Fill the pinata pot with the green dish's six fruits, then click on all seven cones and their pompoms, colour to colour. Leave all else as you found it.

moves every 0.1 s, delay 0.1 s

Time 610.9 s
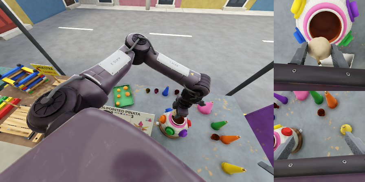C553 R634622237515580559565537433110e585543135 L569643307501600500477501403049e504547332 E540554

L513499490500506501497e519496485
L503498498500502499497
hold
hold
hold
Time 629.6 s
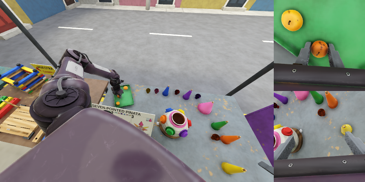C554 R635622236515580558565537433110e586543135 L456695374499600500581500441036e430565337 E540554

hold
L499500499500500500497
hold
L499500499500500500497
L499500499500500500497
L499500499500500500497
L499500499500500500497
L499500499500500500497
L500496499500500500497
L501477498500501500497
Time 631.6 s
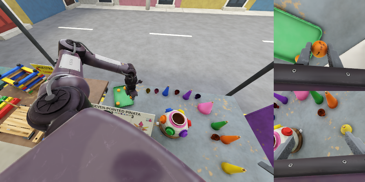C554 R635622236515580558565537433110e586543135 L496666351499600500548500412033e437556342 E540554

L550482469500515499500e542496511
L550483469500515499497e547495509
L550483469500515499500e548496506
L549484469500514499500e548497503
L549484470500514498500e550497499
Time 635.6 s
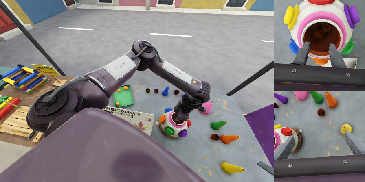C553 R634622237514580559565537434110e585543135 L566650310502600500478501402042e498551337 E540554

L449507538500485500500e453498522
Re502503501 L449508537500485500500
L449510536500486500500
L448511536500486501500
L448511536500486501500
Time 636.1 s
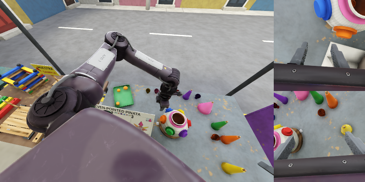C554 R634622236515580559565537434110e585543135 L539654330503600501506501400050e470551345 E540554

L449511537500485501500e454503502
L449512537499485501500e457501499
L450512537499486501500e459502496
L450513537500486501500e462504494
L449513536500485501500e467503493
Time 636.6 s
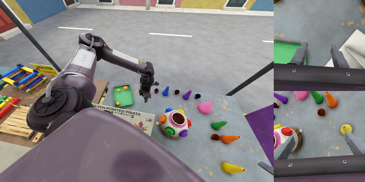C554 R635622236515580559565537433110e586543135 L511660351501600500533500406050e445553344 E540554

L449513535500485501500e470502492
L450513536500486500500e475502492
L451514536500486500500
L450514536500486500500
L450515536500486500500
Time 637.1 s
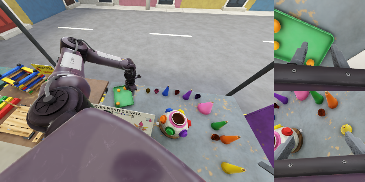C554 R635622236515580559565537433110e586544135 L484669371500600500558500419050e431555340 E540554

L452515536501485500500
L454515534501486500500
L457514531500487500500
L465514525500490500500e511507504
L475512518501492500500e510508504
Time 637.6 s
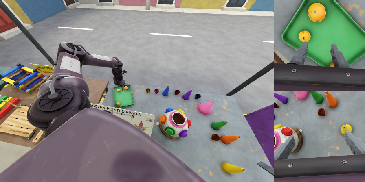C554 R635622236515580558565537433110e586544135 L459677389500600499577499436050e432560339 E540554

L487506510e506506502
hold
L499499499
hold
hold
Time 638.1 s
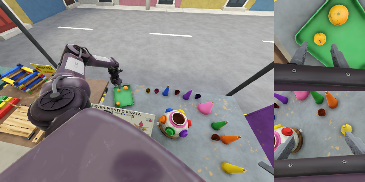C554 R635622236515580559565537433110e586543135 L453680393500600500580500440050e433561339 E540554

hold
L501499499
L502499498
hold
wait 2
L499511499500499500500
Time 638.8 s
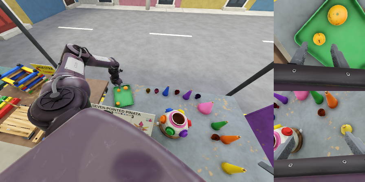C554 R635622236515580558565537433110e586543135 L454680393500600500580500440050e433561339 E540554

L499522498
L499524498
L499520499
L499516499
L500512499
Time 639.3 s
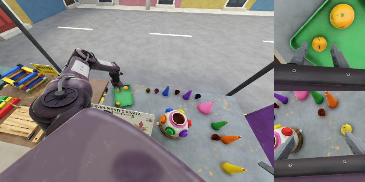C554 R635622236515580558565537433110e586543134 L454690392500600500581500441050e438567340 E540554

L500509499
L500507499500500500497
L499504500
hold
L500499499500500500497
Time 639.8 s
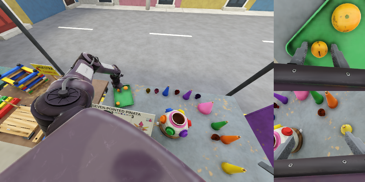C554 R635622236515580558565537433110e586543135 L454695393500600500581500441047e441571340 E540554

L500499498500500500497
L500499498500500500497
L499499499500500500497
L499499500500500500497
L500499499500500500497
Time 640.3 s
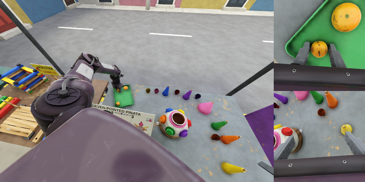C554 R635622236515580558565537433110e586543135 L454695393500600500581500441041e441571340 E540554

L500499499500500500497
L500499499500500500497
L500500499500500500497
L500500499500500500497
L499499499501500500497
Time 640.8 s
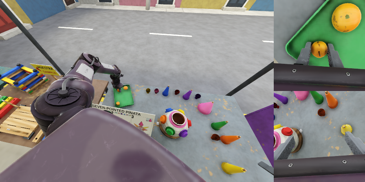C554 R635622236515580558565537433110e586543135 L454695393500600499581500441033e441572340 E540554

L499499499501500500497
L499499499500500500500
L500499500500500500497
L500499499500500500497
L500499499500500500497
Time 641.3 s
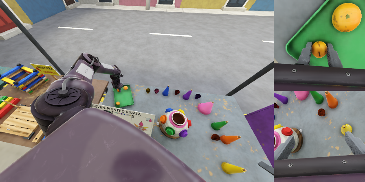C554 R635622236515580558565537433110e586543135 L454695393500600500581500441031e441571340 E540554

L499499499500500500497
L499499499500500500497
L499499499500500500497
L500499499500500500497
L500496499500500500497
L502477498500501500497
L505459495500502500497
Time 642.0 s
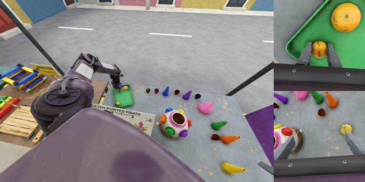C554 R635622236515580558565537433110e586543134 L454691392500600500580500441031e438568340 E540554

L520459483500507500497
L536468471500512500497
L545475466500514500497
L546478465500514500497
L546481465499514500497
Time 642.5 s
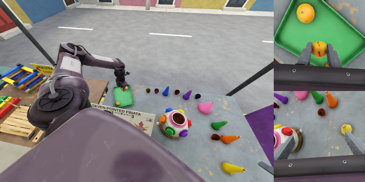C554 R635622237515580559565537433110e586544135 L473674379500600500566501425031e430558339 E540554

L546482465499513500497
L546482465500513500497
L545483464500514500497e520495508
L546483464500514499497e527493510
L546484465500514500500
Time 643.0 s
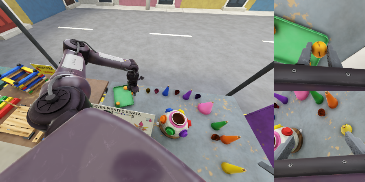C554 R635622236515580558565537433110e586543135 L499664359500600501545501411031e438555342 E540554

L546484465500514500500
L546484465500513499500
L546485465500513498500
L546485464500514499500e542495504
L546485464500514499500
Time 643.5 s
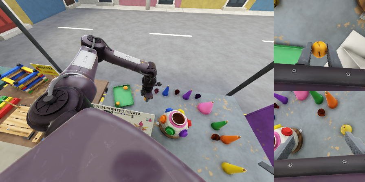C554 R635621236515580558565537433110e586543135 L525655340501600501520501402031e458553346 E540554

L547486465500514499497e549493498
L546487465500513499500e551493495
L545486465500513500500e551494490
L545486464500514500497e551495486
L545487465500514499500e549495482
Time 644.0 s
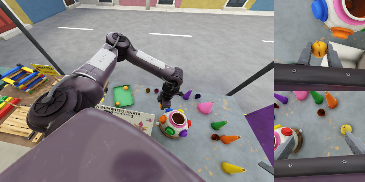C554 R634622236515580558565537433110e585543135 L551648321502600501493501400031e485550342 E540554

L543489467500513500497
L540492469500512501500
L532496474500510501500
L523501480500507501497e530497478
L512514490500504500500e519502486
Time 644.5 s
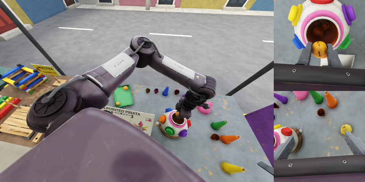C553 R634622237514580559565537433110e585543135 L571646306500600500473500404031e507549330 E540554

L503526498e510513492
L498531500499500499497e506520496
L498532501e507518494
L498533501e507520493
L498530499
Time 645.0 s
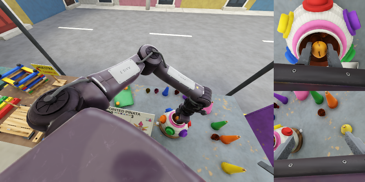C553 R634622237515580559565537433110e585543135 L573663305500600499472499404031e511557326 E540554

L498523499
L499514500501500500510
L498507500
hold
hold
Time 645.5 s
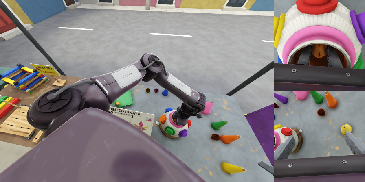C553 R634622237515580559565537433110e585543135 L572670305500600500472500404033e512562325 E540554

hold
hold
hold
hold
hold
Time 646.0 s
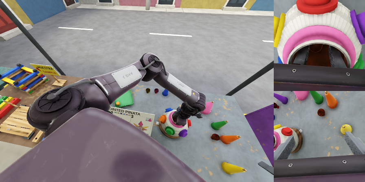C553 R634622237515580559565537433110e585543135 L572670305500600500472500404041e512562325 E540554

L498500500
L497500500
hold
L498499500
hold
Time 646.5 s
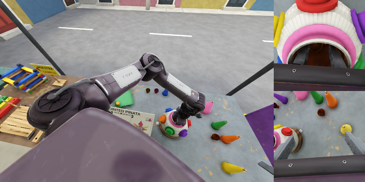C553 R634622237515580559565537433110e585543135 L572670305500600500472500404041e512562325 E540554

hold
L498476500
L497454501
L493449507500497499500e488471514
Re503500502 L484457513499494498519e478474518
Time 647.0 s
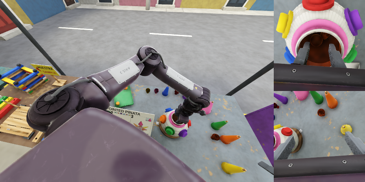C553 R634621237515580559565537433110e585543135 L571654306500600500473501404041e507553330 E540554

L471476526500489498500e467485523
L461496537500485499500e460495525
L455507541499483499500
L455508541500483499500
L456509540500484500500
